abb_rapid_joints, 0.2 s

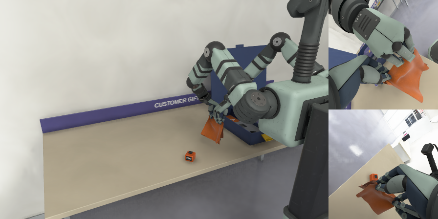R joints 132 -11 23 106 -25 -8 -58, 406 77 224, -1 1 -100, 4 100 1, 0, tips 11 31 106, 18 42 105, 5 43 107, -10 38 101. L joints 127 -2 -3 94 -46 -26 -68, 484 73 223, -1 2 -100, 3 100 2, 0, tips 14 -33 105, 19 -44 106, 5 -43 105, -10 -35 101. Torso joints 832. Base. Camera -546 845 813, 83 -38 -40, -42 -91 -1
T_ROB_R: MoveAbsJ [132.2,-10.7,22.5,106.3,-24.7,-8.5,-58.3], vmax, fine, tool0;
T_ROB_R: g_MoveTo 0.0;
T_ROB_R: Set_thumb [11.4,31.1,105.7];
T_ROB_R: Set_index [18.5,41.9,105.4];
T_ROB_R: Set_middle [5.3,42.5,106.9];
T_ROB_R: Set_ring [-10.2,37.7,101.3];
T_ROB_L: MoveAbsJ [126.8,-2.4,-3.3,93.7,-45.8,-26.0,-68.3], vmax, fine, tool0;
T_ROB_L: g_MoveTo 0.0;
T_ROB_L: Set_thumb [13.5,-32.6,105.3];
T_ROB_L: Set_index [18.9,-44.0,106.1];
T_ROB_L: Set_middle [4.9,-43.2,105.5];
T_ROB_L: Set_ring [-10.0,-34.6,100.8];
Set_torso [831.9];
Set_base [0.0,0.0,0.0];

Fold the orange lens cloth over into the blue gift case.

T_ROB_R: MoveAbsJ [132.2,-10.6,22.5,106.3,-24.7,-8.5,-58.3], vmax, fine, tool0;
T_ROB_R: g_MoveTo 0.1;
T_ROB_R: Set_thumb [16.3,65.8,87.7];
T_ROB_R: Set_index [15.7,25.1,97.0];
T_ROB_R: Set_middle [4.3,31.5,100.3];
T_ROB_R: Set_ring [-9.5,35.2,100.0];
T_ROB_L: MoveAbsJ [126.7,-2.4,-3.3,93.4,-45.8,-26.1,-68.2], vmax, fine, tool0;
T_ROB_L: Set_thumb [16.7,-65.0,88.5];
T_ROB_L: Set_index [15.1,-23.3,95.9];
T_ROB_L: Set_middle [4.3,-34.9,101.4];
T_ROB_L: Set_ring [-9.8,-34.2,100.6];
Set_base [1.2,-1.1,0.0];
